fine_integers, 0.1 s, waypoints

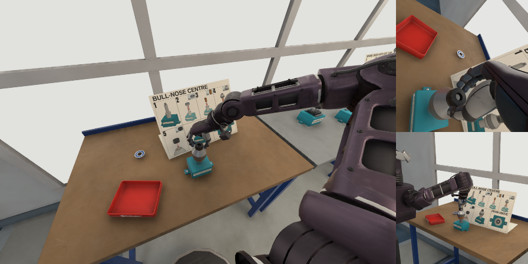R 440 -155 158, 0 -1 -100, 61 79 -1, 34, tips 13 16 105, 20 63 105, 5 62 105, -8 34 54, -18 34 48. Base. Camera 129 -32 526, 69 -26 -67, -36 -93 0
43961,-15514,15833,10126,29718,-97,3426,1262,1582,10482,1965,6293,10521,515,6243,10508,-800,3421,5392,-1841,3362,4817,0,0,0

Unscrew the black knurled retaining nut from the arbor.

43810,-15520,15815,12866,28655,-119,3451,1256,1522,10477,1981,6453,10551,516,6231,10512,-804,3353,5522,-1799,3321,4906,-14,8,-2
